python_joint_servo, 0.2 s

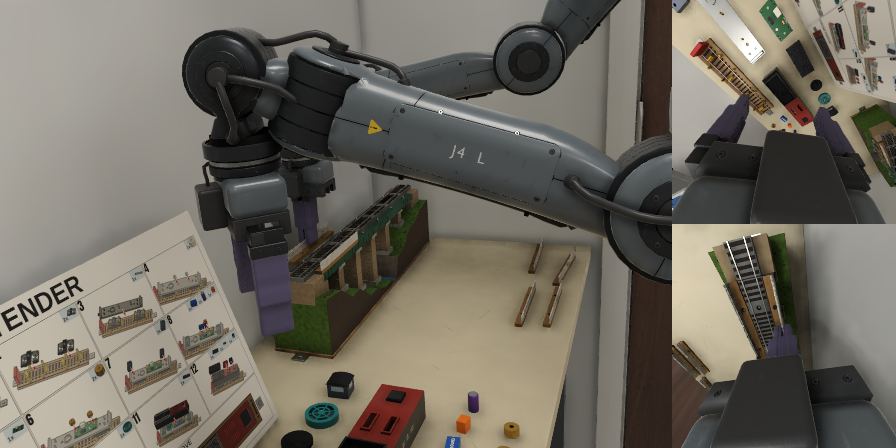R joints 36 0 -3 51 -23 -86 -57, 615 -198 161, 1 0 -100, 99 -13 1, 1. L joints 13 5 -5 101 15 -114 25, 489 262 265, 0 0 -100, 57 -82 0, 94. Torso joints 717. Base. Camera 237 781 516, 30 -90 -31, -95 -29 -9
right.servo_j([0.620, -0.004, -0.051, 0.895, -0.405, -1.504, -0.987])
right.gripper.move(0.001)
left.servo_j([0.231, 0.090, -0.082, 1.757, 0.256, -1.992, 0.435])
left.gripper.move(0.094)
torso.move(0.717)
base.move(0.000, 0.000, 0.000)

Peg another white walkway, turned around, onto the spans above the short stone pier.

right.servo_j([0.620, -0.001, -0.059, 0.877, -0.400, -1.484, -0.987])
right.gripper.move(0.000)
